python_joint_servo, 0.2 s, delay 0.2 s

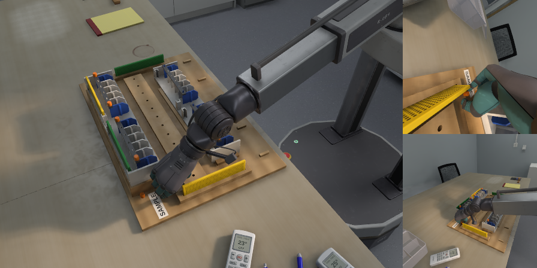R joints -8 77 226 -8 -36 -25, 859 100 27, 19 -35 -92, 87 50 -1, 6, tips 15 30 122, 15 66 123, 7 36 86, -8 31 78, -18 32 70. Torso joints 621. Base. Camera 1009 598 774, -31 -62 -73, -89 46 -1
arm.servo_j([-0.148, 1.353, 0.226, -0.136, -0.620, -0.435])
arm.gripper.move(0.006)
arm.move_thumb(0.015, 0.030, 0.122)
arm.move_index(0.015, 0.066, 0.123)
arm.move_middle(0.007, 0.036, 0.086)
arm.move_ring(-0.008, 0.031, 0.078)
arm.move_little(-0.018, 0.032, 0.070)
torso.move(0.621)
base.move(0.000, 0.000, 0.000)

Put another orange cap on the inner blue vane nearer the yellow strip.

arm.servo_j([-0.147, 1.353, 0.226, -0.135, -0.620, -0.436])
arm.gripper.move(0.000)
arm.move_thumb(0.015, 0.035, 0.122)
arm.move_index(0.016, 0.064, 0.122)
arm.move_ring(-0.009, 0.032, 0.078)
arm.move_little(-0.018, 0.033, 0.071)
